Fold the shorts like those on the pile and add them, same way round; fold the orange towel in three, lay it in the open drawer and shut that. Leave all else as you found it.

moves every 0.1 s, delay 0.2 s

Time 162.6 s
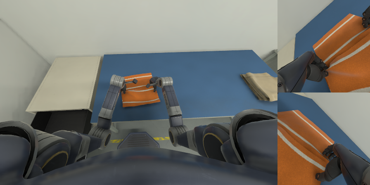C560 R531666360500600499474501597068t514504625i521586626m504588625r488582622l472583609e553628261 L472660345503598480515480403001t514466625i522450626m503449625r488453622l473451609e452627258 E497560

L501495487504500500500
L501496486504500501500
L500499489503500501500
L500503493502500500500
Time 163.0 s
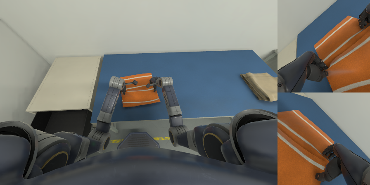C560 R531666360500600499474501597068t514504625i521586626m504588625r488582622l472583609e553628260 L472657341503598483515483403001t514466625i522449626m503449625r488453622l473451609e451628254 E497560

L501507496
L501510498
L500512499
L500511499
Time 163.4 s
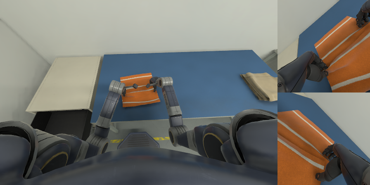C560 R531666360500600499474501597068t515504625i521586626m504588625r488582622l472583609e553628261 L472658338502599486516486402001t514465625i522449626m503449625r488453622l473451609e450629249 E497560

L500506499
hold
hold
hold
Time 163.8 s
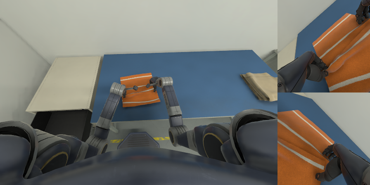C560 R531666360500600499474501597068t515504625i521586626m504588625r488582622l472583609e553628261 L472663337502599486516486402001t514465625i522449626m503449625r488453622l473451609e450629248 E497560

hold
hold
L500499500
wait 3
L500499500t506461481i497521490m502509495r500499500l500499500
Lt503474490i498510495m502503497r500496500l499496500
L500499501t502494498i499496499m501494500r500489500l499489500
L500499501t501497499i500496499m501495500r500492500l500492500
L500498501t502506499i500488499m500489500r500489500l500490500
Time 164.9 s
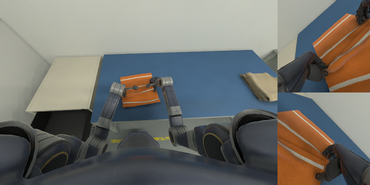C560 R531666360500600499474501597068t515504625i521586626m504588625r488582622l472583609e553628261 L472662338502599486516486402002t514465625i521447626m504448625r488451622l472449609e450629248 E497560

Lt502503500i500495499m500495500r500496500l500496500
L500499501t501510500i500489499m500490500r500491500l500491500
L500499501t500504500i500497500m500497500r500495500l500494500
L500499501t499507500i500494501m500494500r500492500l500492500
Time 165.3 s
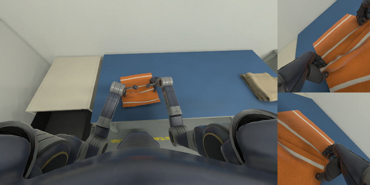C560 R531666360500600499474501597068t515504625i521586626m504588625r488582622l472583609e553628261 L472662338502599486516486402014t516468624i521438625m504438625r488440622l472438609e450629249 E497560

L500499501m500497500
L500498501t500506500i500495500m500495500r500493500l500494500
Lt500503500i500498500m500498500r500497500l500497500
L500499501t500506500i500495500m500495500r500494500l500494500
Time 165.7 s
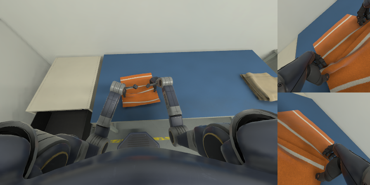C560 R531666360500600499474501597068t515504625i521586626m504588625r488582622l472583609e553628261 L472662339502599486516486402028t515475624i521431626m504432625r488432622l472430609e450629249 E497560

L500498501t500504500m500496500
R501498499 L500494500
R501493498 L500489499
R500487499 L500486499
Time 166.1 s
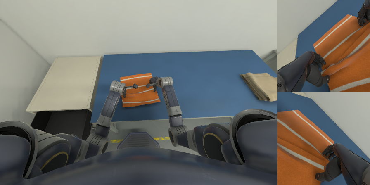C560 R531666360500600499474501597068t515504625i521586626m504588625r488582622l472583609e553628261 L472661340502599486516486402038t515480624i521426626m504426625r488425622l472424609e450629250 E497560

R500484499t500496500i500506500m500505501r500511500l500507500 L500484499
R500482499t500491500i500511500m500509501r500516500l500514497 L500483499
R500483499m500508500 L500483499
R500484500l500507497 L500484499
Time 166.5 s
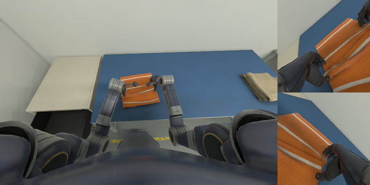C560 R531661360500600499474501597071t515504625i521589626m504590626r488587622l472588609e553628261 L472655339502599486516486402039t515480624i521426626m504426625r488425622l472423609e451628251 E497560

R500487499 L500488499
L500493499
R500498499l500502499
hold
